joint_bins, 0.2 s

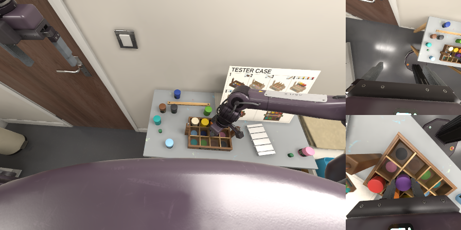R joints 72 52 -108 107 -62 -20 101, 377 -222 57, 1 0 -100, -66 75 -1, 40. L joints -10 139 22 109 -77 47 129, 421 333 472, 0 0 -100, 0 -100 0, 110. Torso joints 887. Base. Head 0 62. Camera 119 0 729, 47 0 -88, 0 -100 0

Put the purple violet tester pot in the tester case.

128 128 128 128 127 128 128 71 128 128 128 128 128 128 128 255 128 128 128 128 128 128
